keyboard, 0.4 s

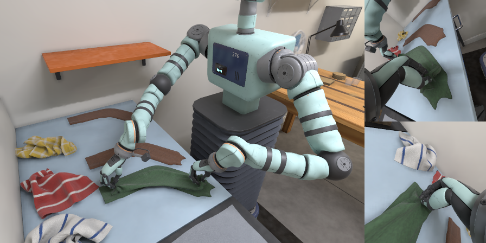R -212 586 513, 0 100 0, -82 0 -57, 0, tips 10 41 101, 18 44 104, 3 48 105. L 82 586 538, 0 100 0, 94 0 -35, 0, tips 15 -38 102, 17 -51 105, 3 -44 103. Base. Camera 1414, 2 53 85, 100 -3 0

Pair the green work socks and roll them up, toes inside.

R> f1 L> a1 f2 w1
